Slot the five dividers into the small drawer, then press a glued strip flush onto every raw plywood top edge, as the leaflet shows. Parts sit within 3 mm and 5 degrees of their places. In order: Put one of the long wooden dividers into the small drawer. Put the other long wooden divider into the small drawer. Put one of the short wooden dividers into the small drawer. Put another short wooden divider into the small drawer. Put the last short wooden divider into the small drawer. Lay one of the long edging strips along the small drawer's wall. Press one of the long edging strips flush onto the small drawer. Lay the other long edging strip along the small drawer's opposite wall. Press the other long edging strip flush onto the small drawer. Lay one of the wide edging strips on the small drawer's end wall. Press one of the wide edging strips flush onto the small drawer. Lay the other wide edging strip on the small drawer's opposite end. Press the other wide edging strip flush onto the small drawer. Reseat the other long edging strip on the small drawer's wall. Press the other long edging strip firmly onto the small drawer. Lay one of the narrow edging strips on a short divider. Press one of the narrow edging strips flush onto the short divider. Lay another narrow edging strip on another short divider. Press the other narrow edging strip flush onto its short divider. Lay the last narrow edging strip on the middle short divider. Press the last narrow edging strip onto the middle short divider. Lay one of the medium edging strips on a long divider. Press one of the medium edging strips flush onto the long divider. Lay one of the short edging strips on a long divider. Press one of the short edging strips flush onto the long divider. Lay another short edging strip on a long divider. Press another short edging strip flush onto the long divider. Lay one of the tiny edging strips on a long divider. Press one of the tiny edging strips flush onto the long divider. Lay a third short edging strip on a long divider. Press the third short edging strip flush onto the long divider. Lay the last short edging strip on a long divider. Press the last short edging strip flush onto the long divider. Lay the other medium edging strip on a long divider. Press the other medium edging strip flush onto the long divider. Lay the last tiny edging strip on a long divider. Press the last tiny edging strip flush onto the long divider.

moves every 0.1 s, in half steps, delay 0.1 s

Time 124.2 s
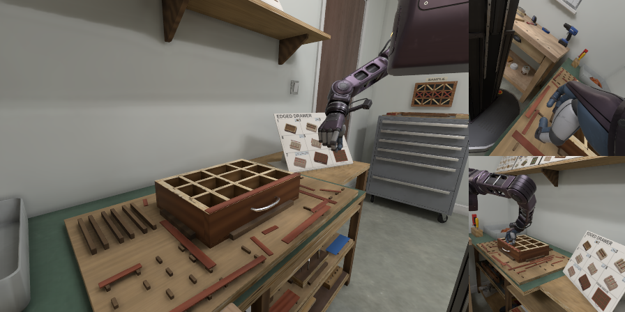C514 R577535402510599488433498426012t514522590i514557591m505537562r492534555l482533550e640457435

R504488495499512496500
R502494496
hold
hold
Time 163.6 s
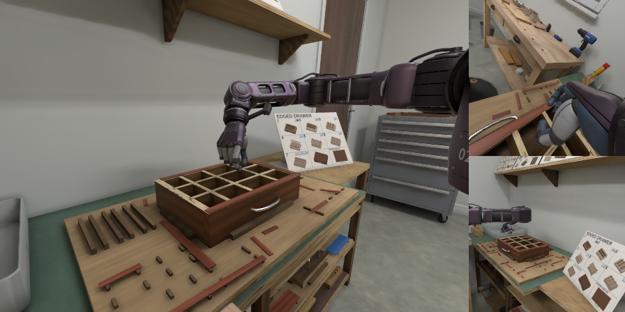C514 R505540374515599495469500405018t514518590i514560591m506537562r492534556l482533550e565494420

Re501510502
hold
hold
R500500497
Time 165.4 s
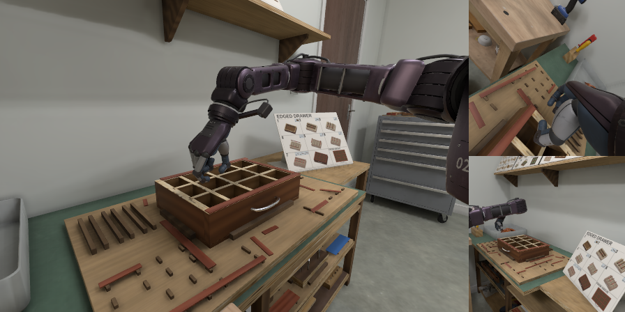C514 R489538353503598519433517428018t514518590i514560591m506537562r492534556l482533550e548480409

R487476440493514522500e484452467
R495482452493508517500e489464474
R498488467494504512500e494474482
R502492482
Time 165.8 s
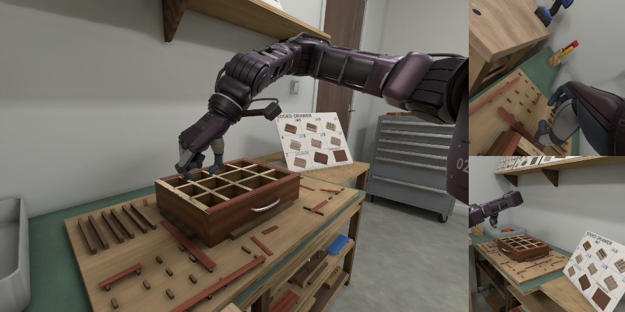C514 R485533340488598516424502435018t514518590i514560591m506537562r492534556l482533550e544469401

hold
hold
hold
R500516497
R500536497
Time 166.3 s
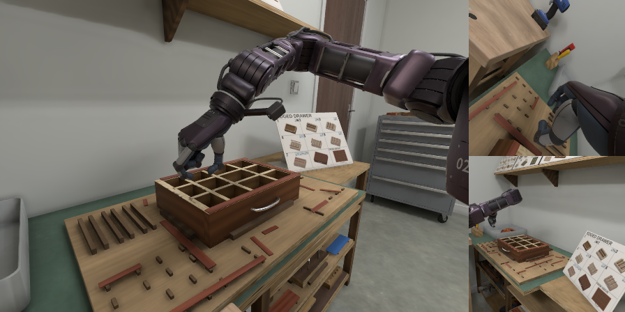C514 R485532339487598516424500435018t514518590i514560591m506537562r492534556l482533550e544469400

R500562497501500502500
R502580499
R502600499
R502610499e477574499
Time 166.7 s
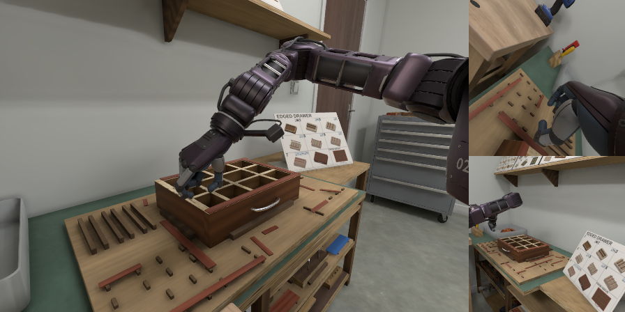C514 R485546339486598516424500435018t514518590i514560591m506537562r492534556l482533550e540479401

R500602497e480568497
R502588496e484562492
R503564498e491550494
R502542499e495536496
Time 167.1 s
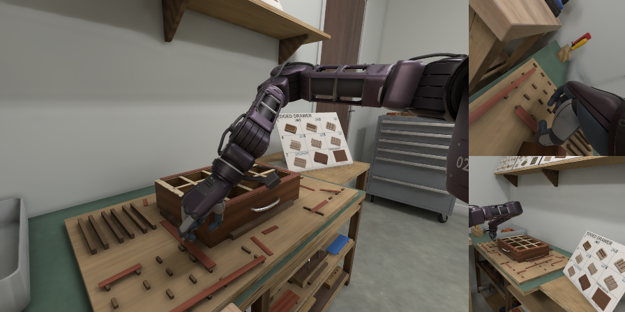C514 R485566339486598516424500435018t514518590i514560591m506537562r492534556l482533550e536492399

R500518500e500514503
hold
hold
hold
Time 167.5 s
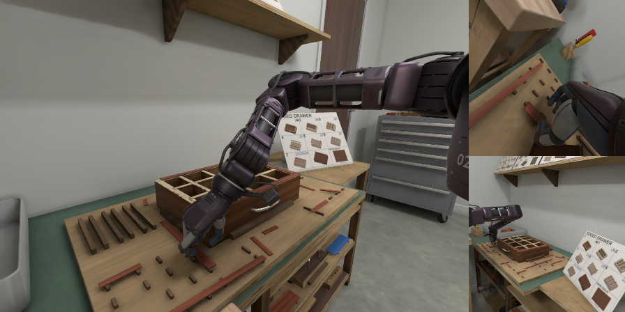C514 R485569339486598516424500435018t514518590i514560591m506537562r492534556l482533550e536493399

hold
hold
hold
R503508498500502500500
R504518499
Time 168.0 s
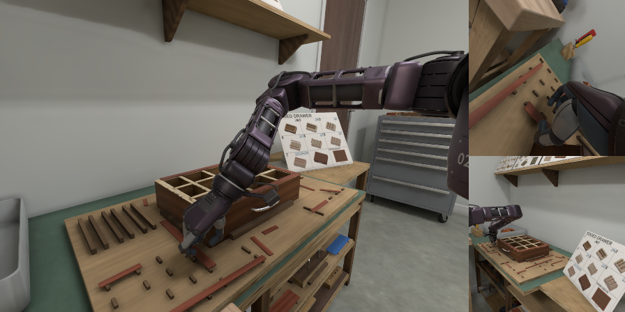C514 R485569339486598516424500435018t514518590i514560591m506537562r492534556l482533550e536493399

R503524500
R502520499
R502514499
R500508497
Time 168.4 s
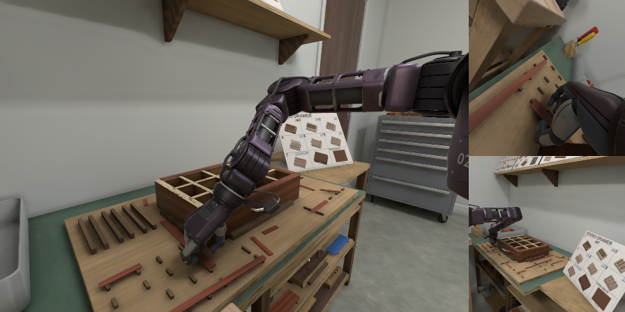C514 R485574339486598516424500436018t514518590i514560591m506537562r492534556l482533550e536497399

hold
hold
hold
Rt501505500i501495500
hold
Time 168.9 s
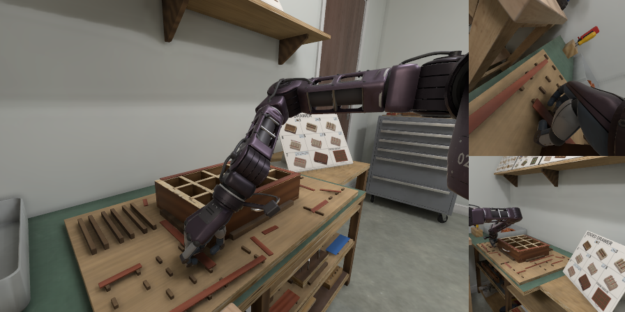C514 R485575339486598516424500436018t514518590i514560591m506537562r492534556l482533550e536498399

R502500499i501495500
Rt500502500i500495500
Rt500502500i500495500
Rt500498500i501495500
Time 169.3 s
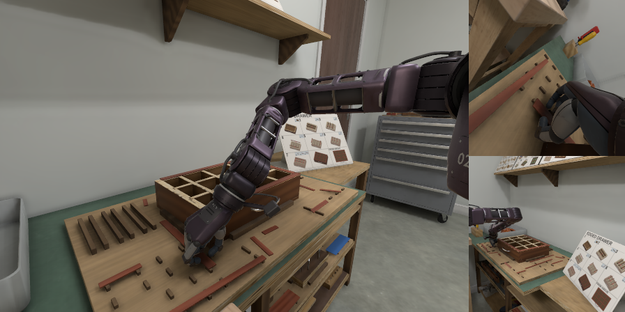C514 R485575339486598516424500436009t514523591i515553592m506537562r492534556l482533550e536498399

Rt500496500i501495500
Ri501495500
Ri500495500
Ri500495500
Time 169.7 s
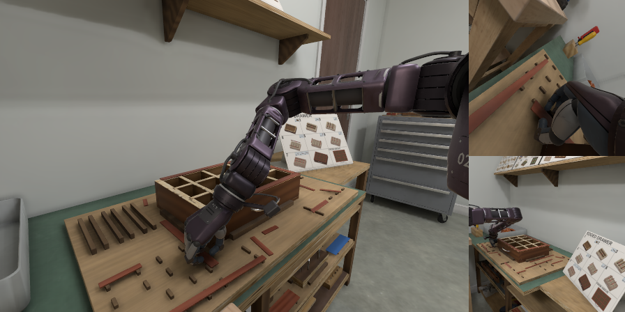C514 R485575339486598516424500436009t514520591i516547592m506537562r492534556l482533550e536498399

Rt500501500i500499500
Rt500504499i500498498m500500499r500500499l500500499
Rt500507498i501496497m500500497r500500497l501500498
hold
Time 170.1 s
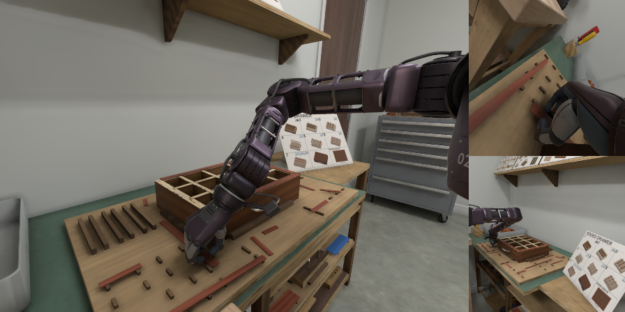C514 R485575339486598516424500436008t514521591i516546592m506537562r492534555l482533550e536498399

R500494497t501506498i501496498m500500497l501500498
R498488494500502500500m500500497r500500498l501500498
R494486492r500500498
R494492492500502500500i500499500m500500497r500500498l500500498
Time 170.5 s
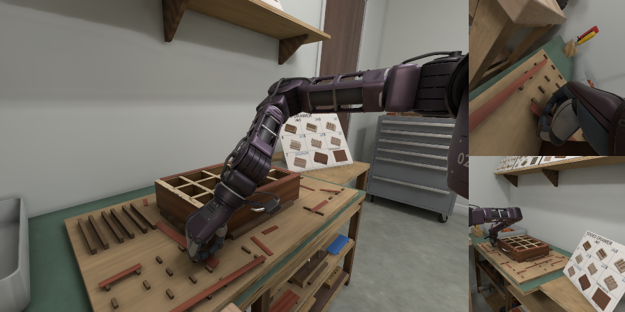C514 R486573339487598516423500436001t515525591i517541589m506537557r492533552l483533547e536497399

Rt500505498i500497500r500500498l500500498
Rt500504499m500500498r500500498l500500498
Rt500505501i500502502m499500507r500500505l500500504
R502492499t500505501i499503502l500500505
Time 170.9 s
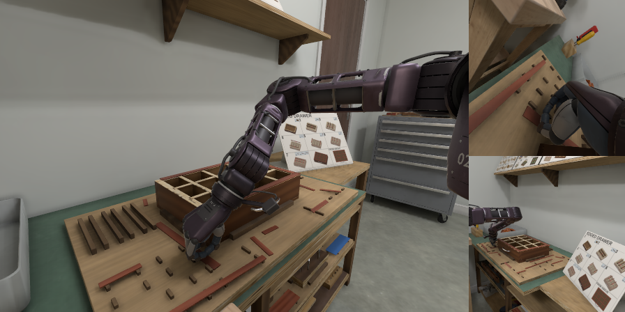C514 R485573339487598516423500437000t515529590i517540590m506536556r492533551l482533546e536497399

R502474499t500505501
R500448497t500505500m500500502
R500414497t500501500
R502392499t501502498i501497498m500500499r500501499l500500499e513418505
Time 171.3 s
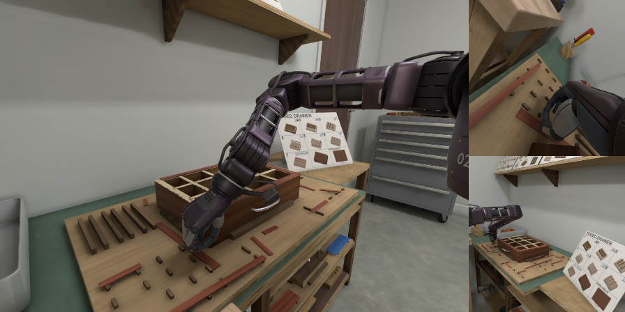C514 R485564339487598516423500437000t514533591i516543592m505536562r492533556l482533550e537490400

R502384499t501502498m500500498r500500498l500500498
R503392498m500500497r500500497
R502416496m500500497l500500498
R500446497r500500498
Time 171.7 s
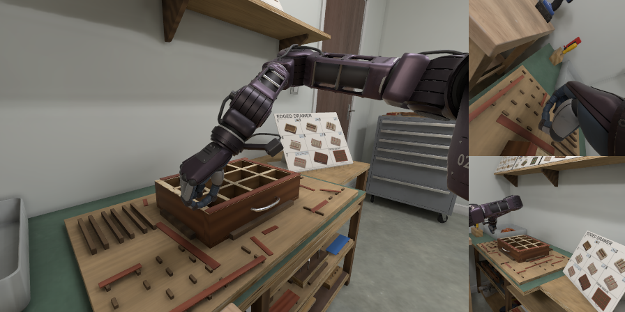C514 R485544339486598516423500437000t515533590i517542591m505536560r492533554l482533548e540478401

R500474497m500500498r500501498l500501498
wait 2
R502500499
hold
R502496499e500492500
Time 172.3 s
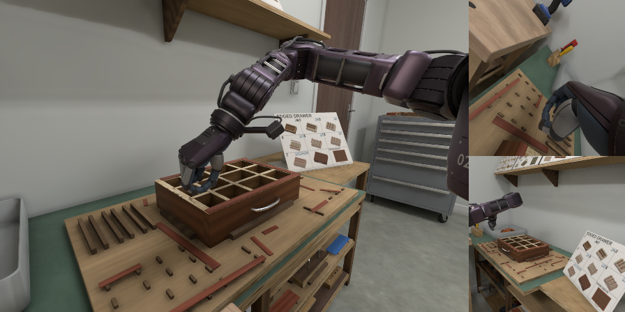C514 R485540339487598516423500437000t515533590i517542591m505536558r492534551l482534546e541474401

R500482497t500502499i500498499e500480500
R500466497e500466500
R500452497e501456502
R502442499e503448500
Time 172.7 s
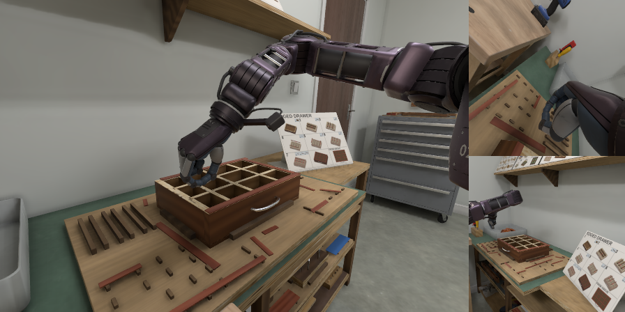C514 R485535339487598516423500437000t514533590i516542591m505536558r492534551l482534546e541470401

R502444499e503448500
R502452499e501452502
R500454497e500456500
R500456497e500456500
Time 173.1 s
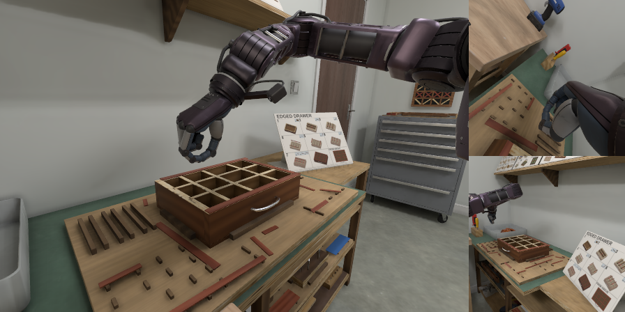C514 R485524339487598516423500437000t514533590i516542591m505536557r492534551l482534546e542460401

R503456498e501458502
R503458498e501458502
R502456499e500458500
R500462497t500501499e498460501
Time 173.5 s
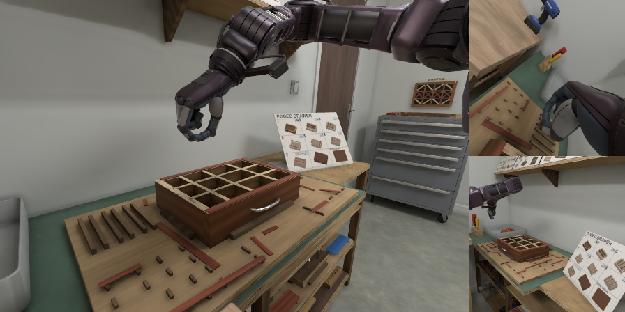C514 R485514339487598516423500437000t514533590i516542591m505536557r492534551l482534546e542449401

R500472497i500499499e497466500
R500486497
hold
hold
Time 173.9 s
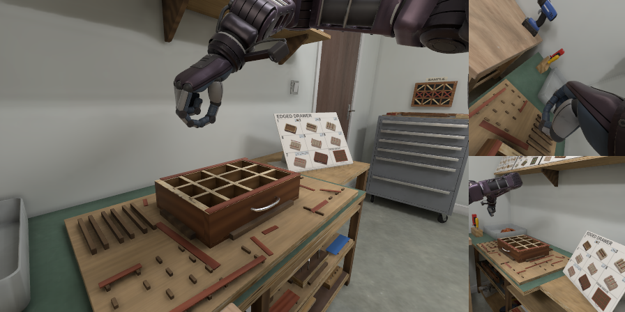C514 R485511339487598516423500437000t514533590i516542591m505536557r492534551l482534546e541444401

hold
hold
Ri500498499 B501499504
B503496514
Rt501502499 B506491529
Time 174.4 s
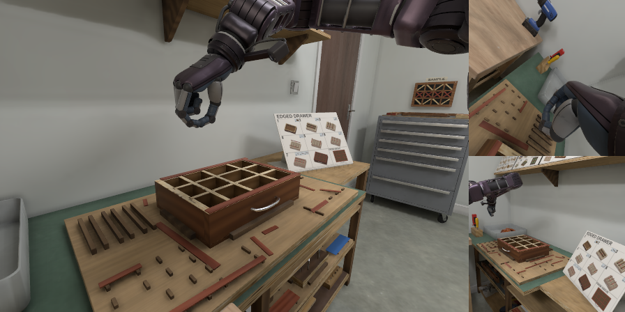C514 R484511338487598516423500436000t514533590i516542591m505536557r492534551l482534546e541444400

B510486543
B514482556
Rt500502499 B516480566
B518478573
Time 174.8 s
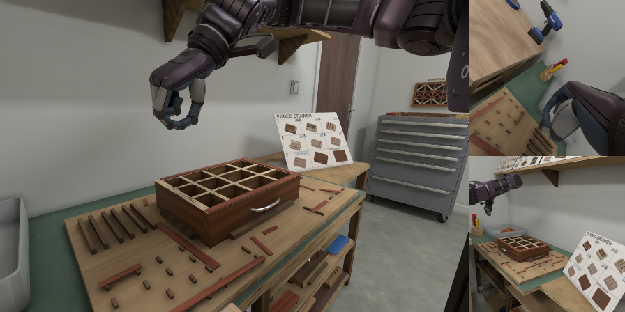C514 R478511328485598514432500426000t515533590i516542591m505536557r492534551l482534546e527444398

B518478576
B518478575
B517479572
B516480566
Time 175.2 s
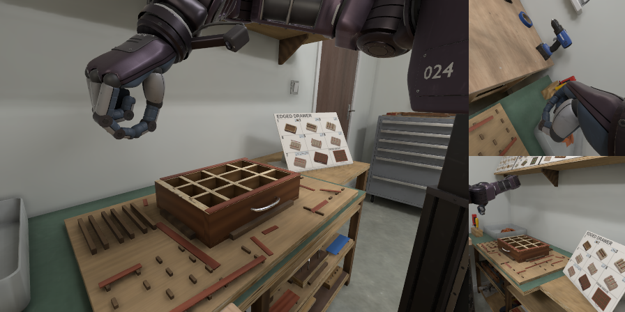C514 R468511307482598510452500412000t514533590i516542591m505536557r492534551l482534546e498444385

B513483555
B510487542
B507491528
B503496514
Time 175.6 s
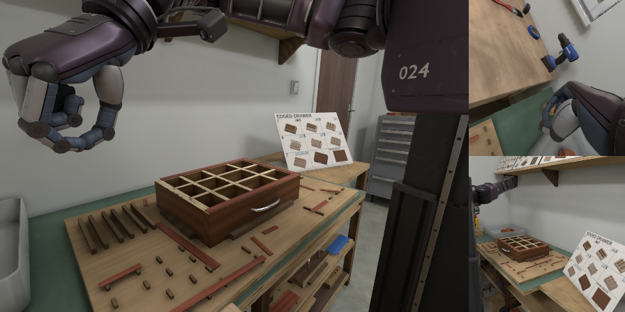C514 R465511295481598508464500407000t514533590i516542591m505536557r492534551l482534546e484444376

hold
hold
hold
Rt500503499i500498499
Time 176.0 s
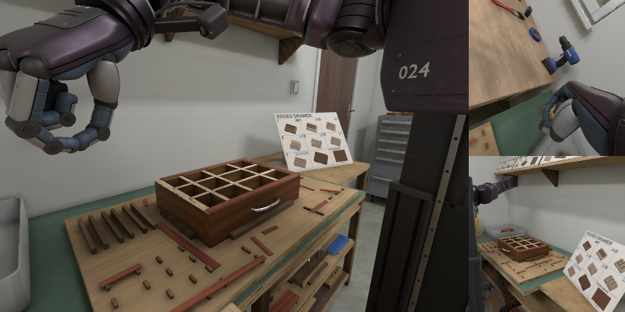C514 R466511294480598507464500407000t514533590i516542591m505536557r492534551l482534546e484444376

hold
Rt501503499
Rt501502499
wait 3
R501500502
R496504508504498502500
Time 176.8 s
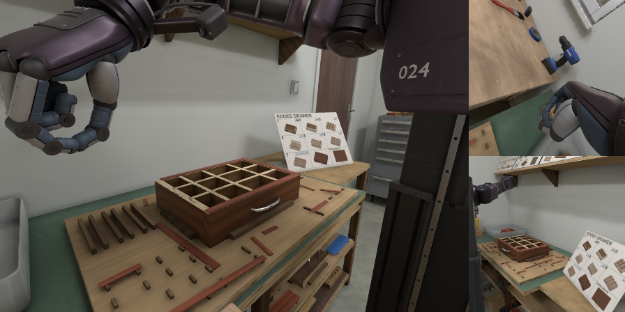C514 R466511294481598507464500407000t515533590i516542591m505536557r492534551l482534546e484444376

R490508517508496501500e500508507
R483512527516496501500e499514513
R478518538520494501500e499518516
R474524550524488500500t500501499e500520517
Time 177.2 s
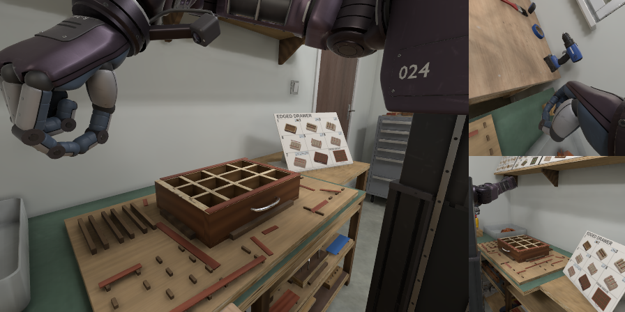C514 R463512298480597512466505406000t515533590i516542591m505536557r492534551l482534546e484446377

R473528559528484497500i500499499e501524522
R475532569530480494500e503526528
R478534577532476490500e504528529
R483534583530470484500e506530533
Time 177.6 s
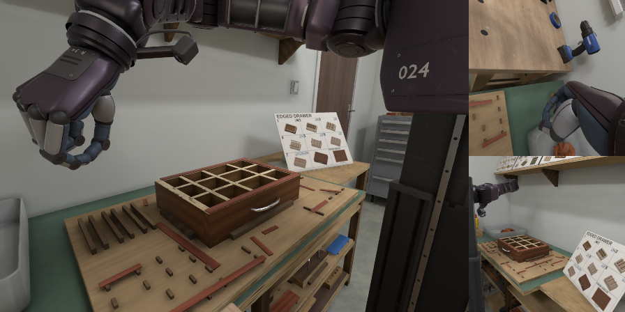C514 R458518310480594527476522406000t514533590i516542590m505536557r492534551l482534546e484450382

R490534586527464479500e508532536
R499534584520460476500
R505532583513456474500
R508526577506454471500
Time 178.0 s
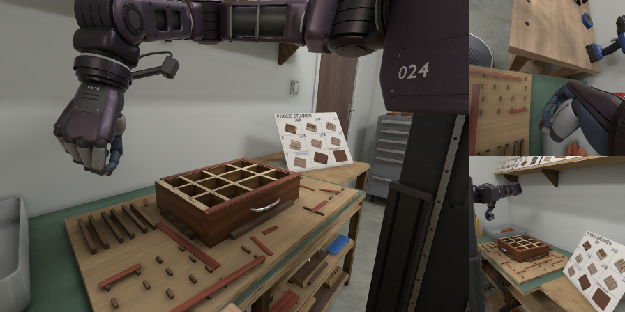C514 R456526330485590540507541409000t514533590i516542590m505536557r492534551l482534546e486458390

R512524572499454471500i500498500
R516520567490454473500t500502500
R517516559481456474500
R517510552477458477500t501502499
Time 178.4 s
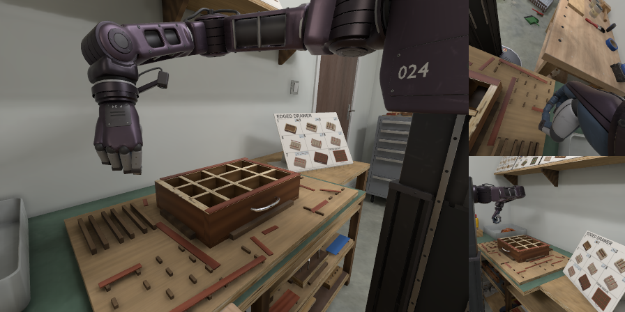C514 R458531344492594533542533416000t514532590i516542591m505536557r492534551l482534546e490463397

R516508543474462481500
R514504537472466485500e513512522
R511502529473472490500e514508520
R509500523475478493500t500502499e512508516
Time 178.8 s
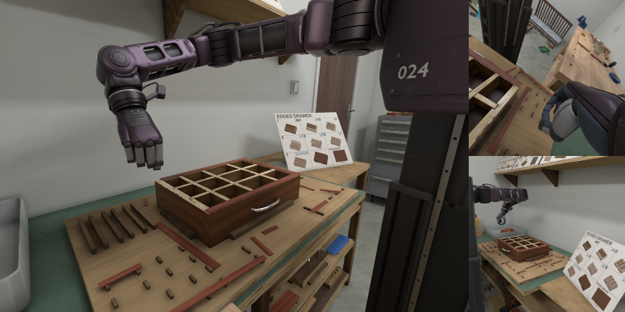C514 R461533351497599516564514424000t515533590i516542591m505536557r492534551l482534546e492466401

R509500516479484495500e509506513
R505498511486490498500
R503498505492494499500t500503499
hold
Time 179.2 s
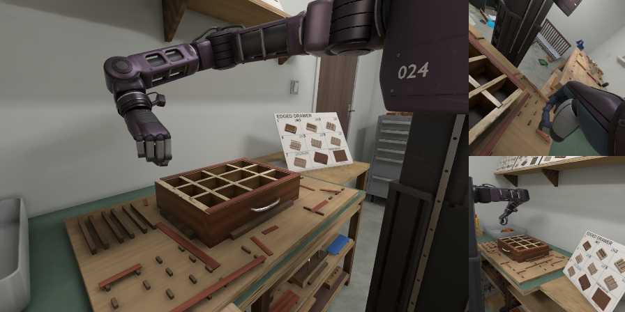C514 R462533355500600501573501431000t514533590i516542591m505536557r492534551l482534546e494467404

hold
R502516499t501502499
R502536499t500500499i500501499l500500501
R502562499503502500500t500494501i499508500m500500502r500500502
